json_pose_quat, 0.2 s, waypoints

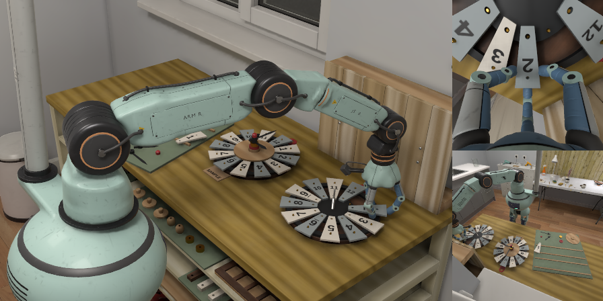R 659 -211 35, 3 -4 -100, 98 20 2, 39, tips 0 -27 146, 24 14 146, -24 14 146. Base. Camera -429 -983 974, 52 68 -51, 80 -61 0
{"arm": {"position": [0.659, -0.211, 0.035], "rotation": [0.024, 0.631, 0.776, -0.007], "gripper": 0.039, "thumb": [0.000, -0.027, 0.146], "index": [0.024, 0.014, 0.146], "middle": [-0.024, 0.014, 0.146]}, "base": [0.000, 0.000, 0.000]}

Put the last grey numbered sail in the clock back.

{"arm": {"position": [0.659, -0.211, 0.033], "rotation": [0.024, 0.633, 0.774, -0.003], "gripper": 0.041, "thumb": [0.000, -0.029, 0.146], "index": [0.026, 0.014, 0.146], "middle": [-0.026, 0.016, 0.146]}}
